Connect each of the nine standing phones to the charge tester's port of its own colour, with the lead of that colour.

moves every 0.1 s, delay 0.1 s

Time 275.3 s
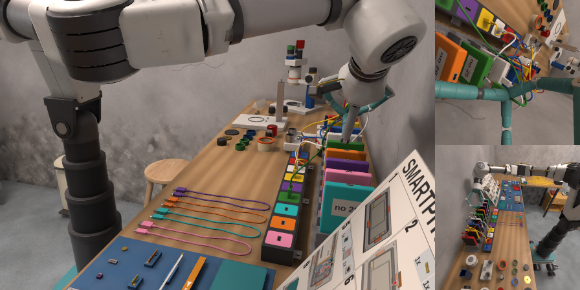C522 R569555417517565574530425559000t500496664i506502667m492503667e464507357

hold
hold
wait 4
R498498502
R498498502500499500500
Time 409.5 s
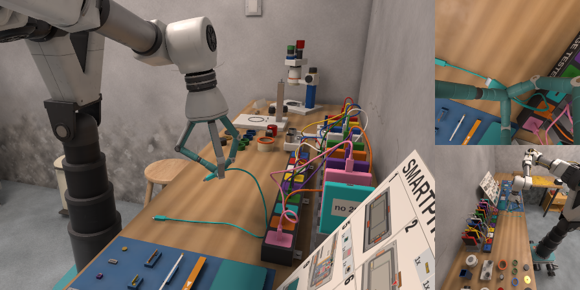C522 R505583402522597496593477470000t500494663i506501668m493501668e437484336

R540497494494501476500
R540499494494501476500
R541500493494501476500
R543501493494501476500
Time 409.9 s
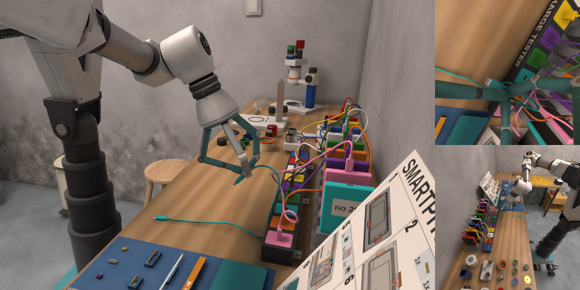C522 R521582399548587488582451471000t500494663i506501668m493501668e438490336

R542504494494501476500
R539507496494500478500
R534510496495500481500e503537504
R526512497496500485500e501532503
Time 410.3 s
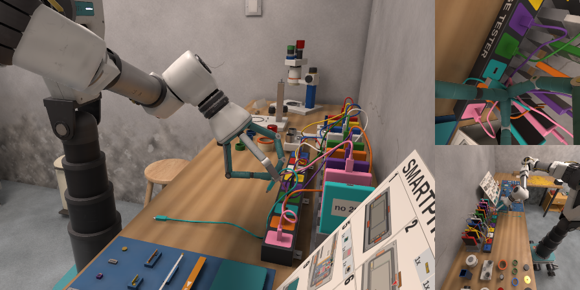C522 R538584396569570482566429475000t500494663i506501668m493501668e441501338

R518513498498500489500
R509511500
R504508500499500497500
hold
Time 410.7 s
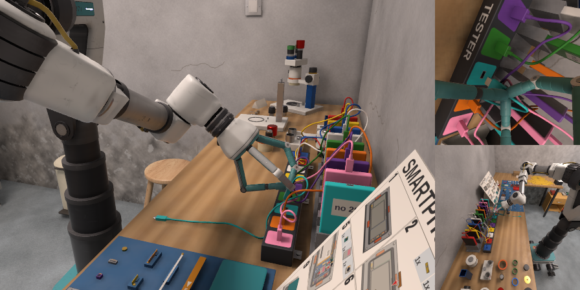C522 R542587395574565481560424476000t500494663i506501668m493501668e442507339

hold
hold
R499499501
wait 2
R500503503499499500500
R501507503498498500500
